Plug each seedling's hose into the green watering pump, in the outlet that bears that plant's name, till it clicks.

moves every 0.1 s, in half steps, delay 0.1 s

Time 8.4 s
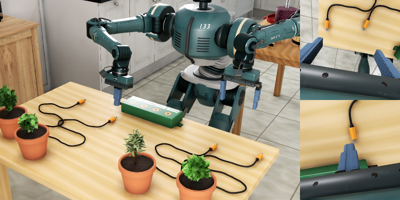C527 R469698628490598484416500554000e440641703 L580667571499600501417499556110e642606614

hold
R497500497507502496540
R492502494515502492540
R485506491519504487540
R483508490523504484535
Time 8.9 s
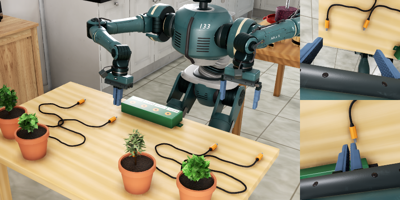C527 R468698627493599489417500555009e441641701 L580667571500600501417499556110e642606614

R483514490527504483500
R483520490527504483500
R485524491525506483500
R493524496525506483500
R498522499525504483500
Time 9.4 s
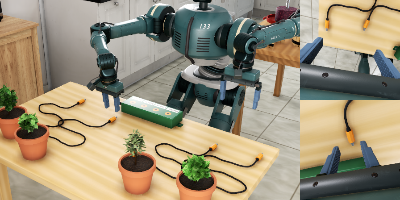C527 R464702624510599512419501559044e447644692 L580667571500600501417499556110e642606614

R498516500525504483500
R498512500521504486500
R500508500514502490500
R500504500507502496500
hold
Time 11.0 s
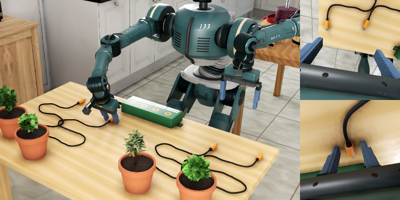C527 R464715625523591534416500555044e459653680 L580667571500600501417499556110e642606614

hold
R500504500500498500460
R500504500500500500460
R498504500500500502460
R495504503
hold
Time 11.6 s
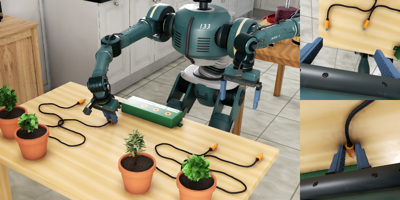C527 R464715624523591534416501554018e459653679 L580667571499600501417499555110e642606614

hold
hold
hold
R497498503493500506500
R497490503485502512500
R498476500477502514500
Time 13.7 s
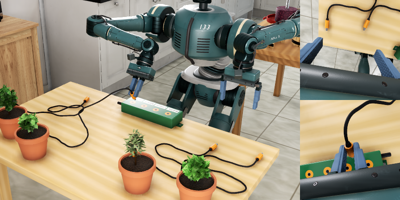C527 R485690634466579449417500556016e441638703 L580667571500600501417499555110e642607614

R538490519470500520500
R535494516468500520500e536500446
R530500513468500520500e546480437
R521504511470500520500e552478437
R512508505475500517500e546478447
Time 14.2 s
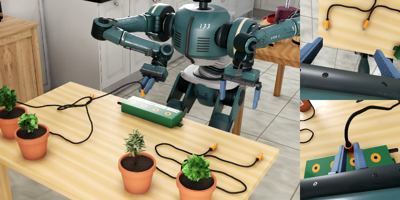C527 R495689638453552429417500556016e449637690 L580667571500600501417499556110e642606614

R504508501482500511500e540480461
R500504500491502506500
hold
R500500500500500500500
hold
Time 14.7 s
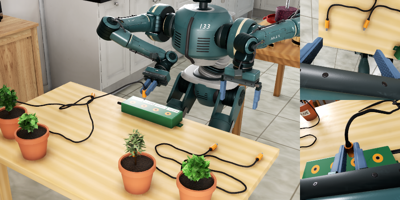C527 R496690639449541424417500556016e457634681 L580667571500600501417499556110e642606614

hold
R499522502499500502500e515500486
R499540502497500505500e527506475
R500534500e527502477
R500522500e523498484
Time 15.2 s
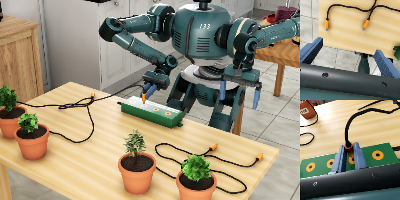C527 R495695639448538423417500556016e460634679 L580667571500600501417499556110e642606614

R500516500e515492488
R500516500502500500500e512496491
R500512500e507498494
hold
hold
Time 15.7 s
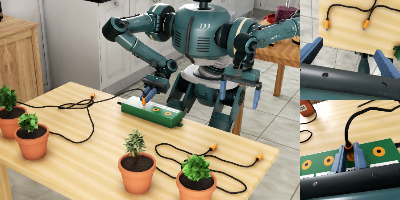C527 R495699639448538423417500556016e464633675 L580667571499600501417499556110e642606614

hold
R498516500504500499500
R498526500505500497500e509504496
R498530500e516500490
R498534499507500496500e513502493
R498530499509500496500e505502497
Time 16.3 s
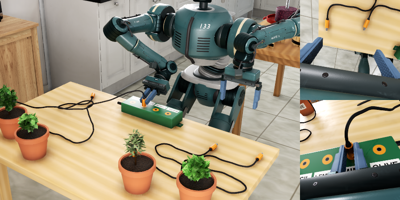C527 R495701639449539423417500556016e465633674 L580667571499600501417499556110e642606614

R498532499
R498524500507500496500
R498514500
R498506500504500499500
R499498502500500502500e509488496
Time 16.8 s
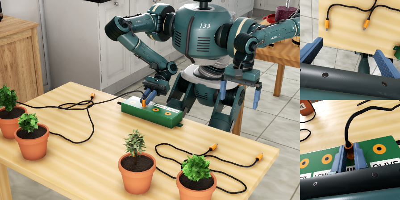C527 R495701639448539423417500556016e467632673 L580667571499600501417499556110e642606614

Re511488495
hold
hold
hold
R499498502500502500516
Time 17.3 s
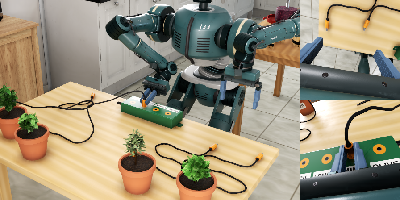C527 R495701639449538423417500556016e468630673 L580667571500600501417499555110e642606614

hold
R500498502
hold
hold
hold
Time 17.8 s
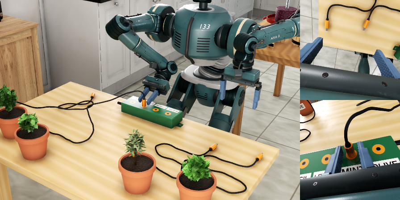C527 R495700639448539424417500556032e468630673 L580667571500600501417499556110e642606614

R506496507507500496500
R510490516516500490500
R511482520523500486500
R511476518527500483500
R507466513529500482500
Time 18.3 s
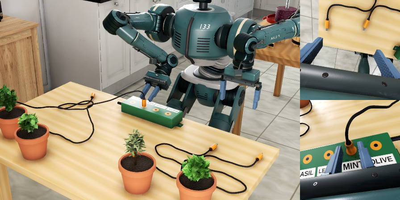C527 R498698642452552430417499556032e465626676 L580667571500600501417499556110e642606614

R505456511530500480512
R495448512530500480500
R481444515528500480500
R455450528528500480500
R433462544529500482500
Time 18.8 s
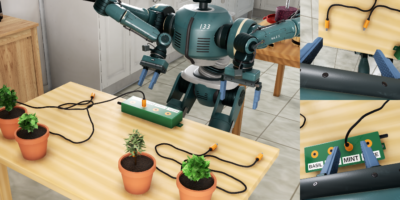C527 R495684646464577447417500556044e453611695 L580667571499600501417499556110e642606614

R421476553529500482500
R417486554530500480500
R415492555530500480500
R415496555530500482500
R415496555531500484500
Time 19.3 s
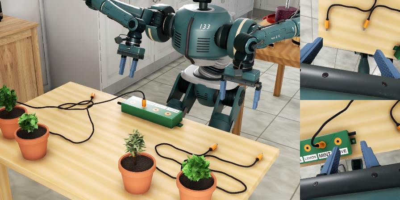C527 R474679661481594471417501556044e438614732 L580667571499600501417499556110e642606614

R415494557530500482500e495526571
R415494557530500482500
R417494554531500484500
R422496551531500484500
R431496544529500482500
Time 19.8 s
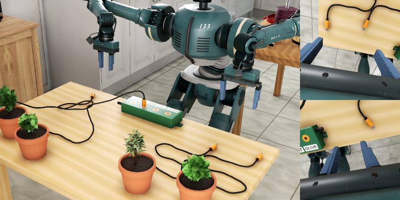C527 R451677676499600498417501555044e436622750 L580667571499600501417499556110e642606614

R447496534525500485500
R461496526520500491500
R481498513512500497500
R495500503
hold
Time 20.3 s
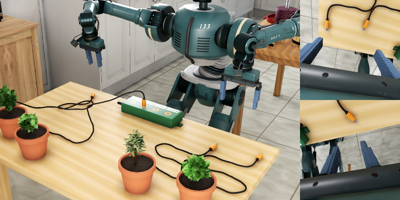C527 R441676683510598514417500555044e436624750 L580667571500600501417499556110e642606614

hold
R500500500500500500500
L504498499
L509498496500498500500
L517496494498496500500
L525494492498494500500e515500511
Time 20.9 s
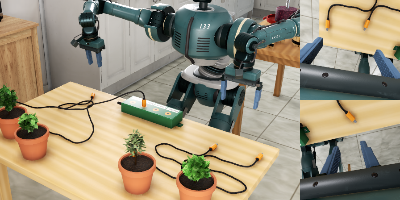C527 R441676683510598514417500555044e436624750 L581667571500600501417499555110e642606614

L531492490499492502500e518498514
L536492489499490502500e522502515
L543492489500490502500e527506516
L549492490500490502500e529508517
L551494489499488504500e532510521
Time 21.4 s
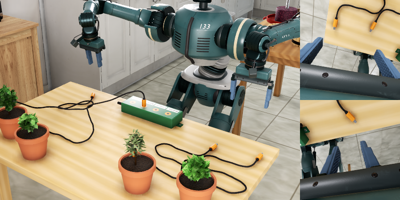C527 R441676683510598514417500555044e436624750 L589665568498600499413498548110e648607618

L555496490499486504500e535512522
L558500493501486506500e535516522
L559504495504486507500e534522520
L557508498504488507500e534528520
L554512501504488507500e534530520
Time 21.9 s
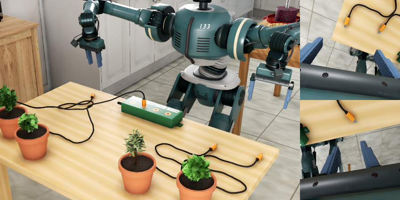C527 R441676683510598514417500555044e436624750 L605664566492600500407493537110e657612624

L550520502506488509500e531536517
L544526503507490511500e529540515
L536530505507492513500e526544514
L527534508509494512500e523550511
L517538508510498514500e515550500
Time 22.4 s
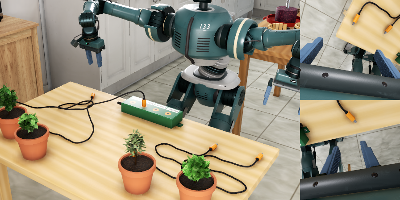C527 R441676683510598514417500555044e436624750 L618670566482598504405482527110e666622628

L504542509512502514500e510552498
L492542508512504514500e505554495
L481542507509506512500e498554486
L471540507509508512500
L460536506509512512500e485552475
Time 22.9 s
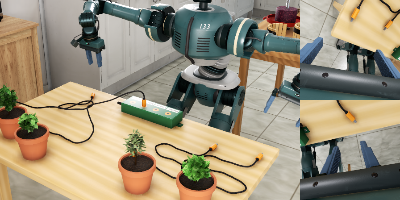C527 R441676683510598514417500555044e436624750 L618681568470594514409467526110e668637627

Re500500500 L452532504509516510500e476548469
Re502494500 L445524502508518508500e468538465
L436516500506522507500e463528460
L434512500503524503500e459522459
L433506503502522501500e457512459
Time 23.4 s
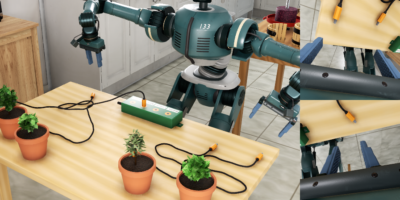C527 R441676683510598514417500555044e436623750 L604689569465590527417457536110e661648619

L431500503502522500500e452506458
L431496503501524498500e448498457
L429494506502522493500e444490458
L430492508504520491500e440482459
L433494513505518486500e436476460
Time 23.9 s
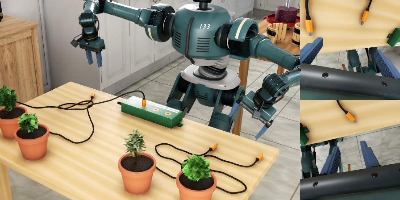C527 R441676683510598515417500555044e436623750 L585689571473589536426457552110e648649608

L439494513504514484500e440472468
Re500498500 L448494513504510483500e441468472
Re500500502 L455492511503506479500e442464475
L461490510500506477500e441462480
L469488508498504478500e447458487
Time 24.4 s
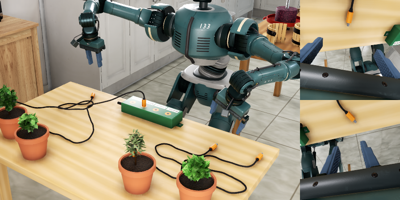C527 R441676683510598514417500555044e436623750 L569687574493590542427466560110e631641599

L476488504497502480500e454462491
L482484501495500481500e457462494
L485482500495498481500e462464497
L489482499494498483500e467464500
L493482496494498485500e469466502
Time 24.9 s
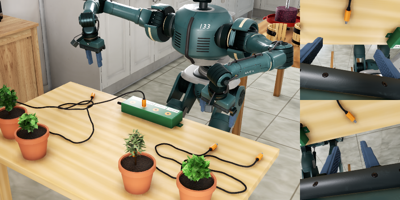C527 R441676683510598514417500555044e436623750 L563683575511591539423483561110e618630597

L497482495492498485500e474472503
L497484495493498487500e478476503
L497486497494498491500e482478502
L499490496496498493500e486482503
L499492496497498495500
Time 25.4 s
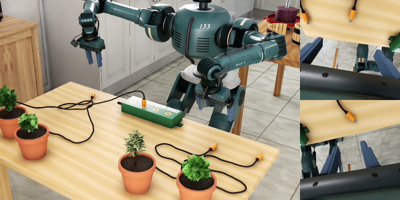C527 R441676683510598514417500555044e436623750 L561679574522591534421497561110e611622598

L500496498
L500498500500500498500
hold
hold
L500522500500500500460
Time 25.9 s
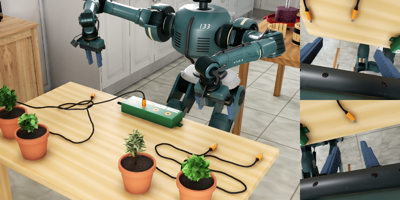C527 R441676683510598514417500555044e436623750 L561678574525591533420500560110e610621598

L500548500500500500460
L500574498500500500460
L500590498500500500460e496536493
L500590500500502500460e495532495
L500578500498502500461e490528494
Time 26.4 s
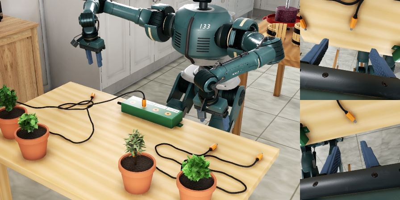C527 R441676683510598514417500555044e436623750 L561693573525591533420500560083e609627597

L500556500
L500536500
L500518500
hold
hold
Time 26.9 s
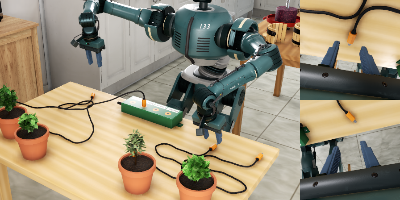C527 R441676683510598514417500555044e436623750 L562706574525591532421500561044e608633596

hold
L501518504
L502536508500502500500
L504544507502504500500
L501540506
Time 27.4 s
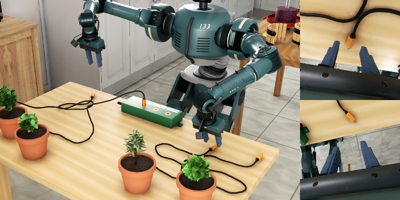C527 R441676683510598514417500555044e436623750 L562711575525591532421500561044e608635596

L501532504
L500520502
L500510500
hold
hold
L500504498498502500460
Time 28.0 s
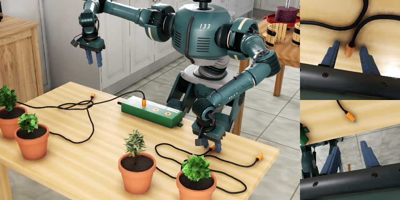C527 R441676683510598514417500555044e436623750 L562717575525591532422500562044e607638595

L500504500498500500460
L500504500500500500460
R500500498 L503504497500500500465
hold
hold
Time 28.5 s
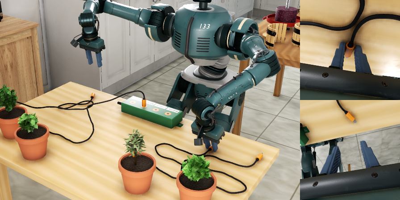C527 R441676683510598514417500556044e436623750 L562717576525591532422499563017e607638595

hold
R500500500
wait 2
L502488500493500504500
L502470500487502507500e532468504
L500446500483502513500e548456509
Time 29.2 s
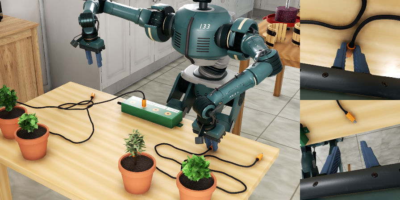C527 R441676683510598515417500555044e436623750 L562715575523593529422500563016e609638595

L497432503480504518500e557454512
L485420514478504520500
L472414528478504518500
L454426545478504518500
L441444558478504520500
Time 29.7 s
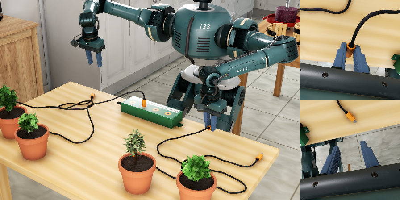C527 R441676683510598514417500555044e436623750 L557695580508599508424500565016e622626599

L432466567480504519500e493472506
L427482570480504519500e476474502
L425490571478504520500e465480499
L426490573478502520500e456478499
L426490573478502520500e446476499
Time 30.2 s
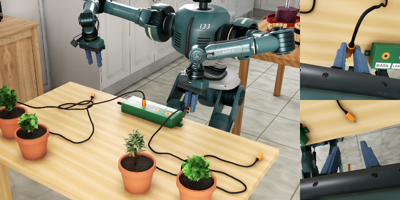C527 R441676683510598514417500555044e436623750 L538688598490599488426501568016e619619600

L424490573479504522500e436476502
L424490573481504521500e427476506
L426490573481504521500e418478510
L426488573479504522500e409480517
L426488573479504522500e403482525
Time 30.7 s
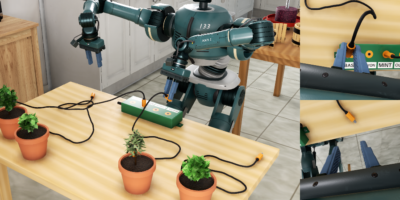C527 R441676683510598515417500555044e436623750 L518685619470591470429500570016e600612601

L426490573481504521500e399486532
L426490573481504521500e396490539
L429490570481504521500e398496546
L432492565479504522500e404500553
L436498556479504522500e414506553
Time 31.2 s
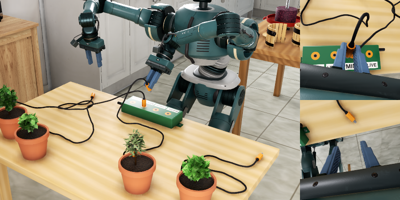C527 R441676683510598514417500555044e436623750 L498683639453576455431500572016e572609611

L442504548481504521500e425512552
L451514533481504521500e435518545
L458522521481504523500e444524541
L471524507481506523500e458528529
L483524498481506521500e470542512
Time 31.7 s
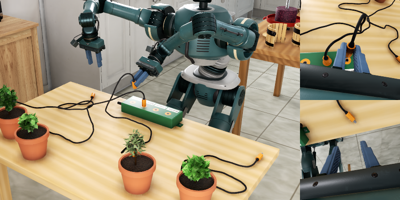C527 R441676683510598514417500555044e436623750 L484686648437555445433499575016e552612625

L490520494484504518500e480544501
L494514493489502513500e486534502
L497506497e494514501
L500502498499500502500e498506500
hold
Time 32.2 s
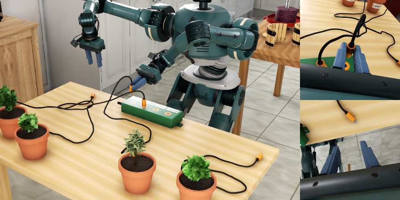C527 R441676683510598514417500555044e436623750 L482690647430541441435499576016e547621626

hold
L503508503e498514499
L506516507e497526495
L506516507e497528495
L503514505e499524494
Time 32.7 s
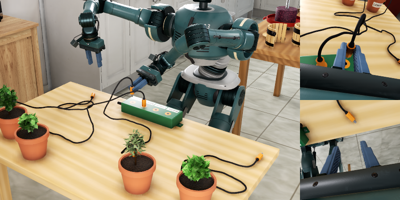C527 R441676683510598514417500555044e436623750 L483692648430541441435499576016e547624626

Le499516496
hold
hold
hold
L502514501e502524491
